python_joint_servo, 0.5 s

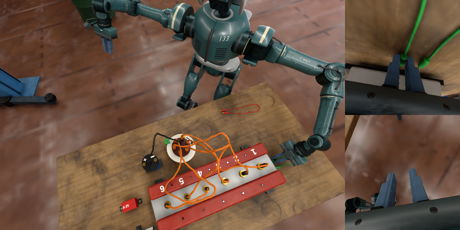R joints 68 91 -35 107 94 -100 17, 388 -471 1099, 38 1 -92, 0 -100 -1, 23. L joints 104 92 -127 80 127 -51 110, 413 545 819, 41 -34 -84, 64 77 1, 10. Torso joints 344. Base. Camera 784 215 1711, -34 -27 -90, -51 86 -7
right.servo_j([1.192, 1.583, -0.613, 1.868, 1.642, -1.746, 0.302])
right.gripper.move(0.023)
left.servo_j([1.816, 1.598, -2.218, 1.401, 2.209, -0.882, 1.928])
left.gripper.move(0.010)
torso.move(0.344)
base.move(0.000, 0.000, 0.000)

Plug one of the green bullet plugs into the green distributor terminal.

right.servo_j([1.188, 1.589, -0.617, 1.871, 1.645, -1.736, 0.302])
left.servo_j([1.826, 1.708, -1.956, 1.529, 1.997, -1.088, 2.047])
left.gripper.move(0.000)
torso.move(0.346)
